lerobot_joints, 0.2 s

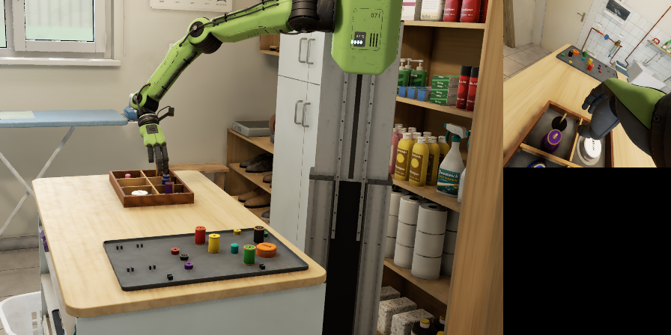R joints -63 66 51 61 48, 73 -583 108, 2 12 -99, 91 42 7, 32, tips 15 23 124, 24 70 125, 7 70 125, -10 40 66. Torso joints 927. Base. Camera 1861 -76 574, -96 -12 -24, -14 99 5
{"j1.pos": -62.9, "j2.pos": 66.2, "j3.pos": 51.3, "j4.pos": 61.0, "j5.pos": 48.2, "grip.pos": 33, "thumb_x.pos": 14.7, "thumb_y.pos": 23.2, "thumb_z.pos": 124.2, "index_x.pos": 24.1, "index_y.pos": 70.0, "index_z.pos": 125.4, "middle_x.pos": 6.6, "middle_y.pos": 69.9, "middle_z.pos": 125.3, "ring_x.pos": -10.1, "ring_y.pos": 40.1, "ring_z.pos": 66.2, "t1.pos": 927.2, "forward.pos": 0.0, "left.pos": 0.0, "turn_left.pos": 0.0}

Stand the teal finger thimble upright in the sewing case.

{"j1.pos": -62.7, "j2.pos": 71.7, "j3.pos": 59.2, "j4.pos": 58.7, "j5.pos": 47.6, "grip.pos": 33, "thumb_x.pos": 14.8, "thumb_y.pos": 23.0, "thumb_z.pos": 124.2, "index_x.pos": 24.0, "index_y.pos": 70.0, "index_z.pos": 125.4, "middle_x.pos": 6.6, "middle_y.pos": 70.0, "middle_z.pos": 125.3, "ring_x.pos": -10.1, "ring_y.pos": 40.1, "ring_z.pos": 66.3, "t1.pos": 927.2, "forward.pos": 0.0, "left.pos": 0.0, "turn_left.pos": 0.0}
